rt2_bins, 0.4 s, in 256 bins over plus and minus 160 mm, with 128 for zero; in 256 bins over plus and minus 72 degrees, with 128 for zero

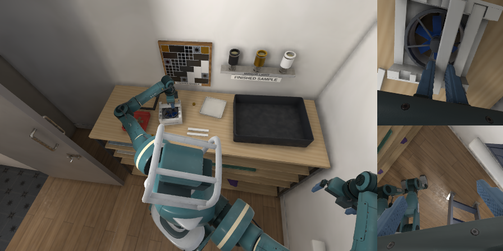R 361 -441 283, 0 0 -100, 0 -100 0, 110. L 406 477 107, 0 0 -100, 70 71 0, 17. Base. Camera -67 -175 1055, 37 41 -84, 66 -75 -7

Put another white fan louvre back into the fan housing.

0 128 128 128 128 128 128 0 128 130 124 128 128 129 255 128 128 128
